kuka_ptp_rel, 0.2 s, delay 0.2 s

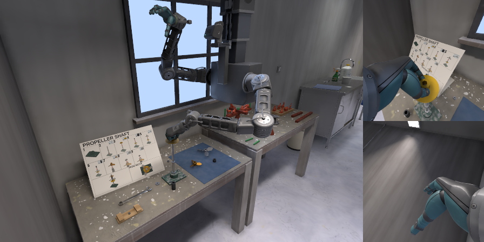R joints 97 12 -34 92 35 -76 37, 566 4 936, 70 42 -58, 56 18 81, 96, tips 15 -12 123, 21 106 124, 4 106 125, -13 107 122. L joints 57 37 -71 102 64 -46 44, 525 -15 300, -21 -45 -87, -90 44 -2, 14, tips 14 -27 124, 15 -67 125, 6 -45 63, -10 -43 55. Torso joints 489. Base. Camera 1126 895 851, -55 -74 -37, -79 61 -3

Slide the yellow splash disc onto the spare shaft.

L: PTP_REL {A1 -0.69, A2 -0.20, A3 -0.24, A4 -0.62, A5 -0.40, A6 0.75, A7 -0.43}
L: GRIP(0.0)
